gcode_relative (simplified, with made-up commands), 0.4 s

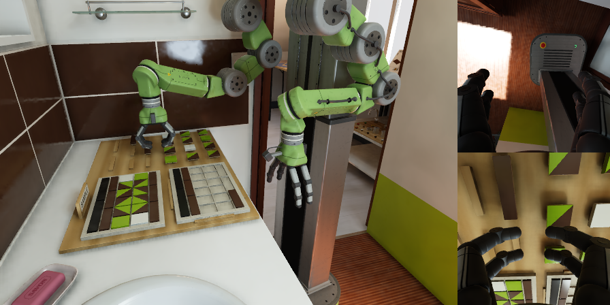R 425 -179 53, 0 2 -100, -98 18 0, 31, tips 18 -23 131, 18 23 131, -18 23 131, -18 -23 131. L 125 199 6, 0 0 -100, 0 -100 0, 126, tips 18 74 147, 18 -74 147, -18 -74 147, -18 74 147. Base. Camera 582 801 456, -37 -83 -41, -91 41 -2

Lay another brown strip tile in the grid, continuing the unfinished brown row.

T1 G91 G1 X20.6 Y-61.1 Z-23.7 A0.1 B0.2 C0.2 S30.9
T2 G91 G1 X0.3 Y-0.3 Z0.0
